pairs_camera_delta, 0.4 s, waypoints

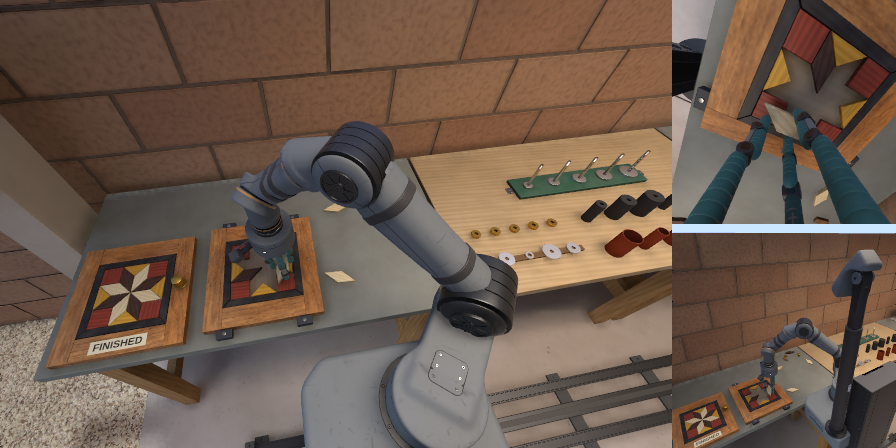R -142 113 806, 1 56 83, -99 -13 10, 41. Base. Head -10 52. Camera 769, 0 -62 -79

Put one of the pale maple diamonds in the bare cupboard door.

position x=-67 y=+21 z=-9 rotation rx=+1.3 ry=+1.4 rz=+2.4 grip=-6 | base forward=+0 left=+0 turn_left=+0.0 | head pan=-0.1 tilt=-0.1
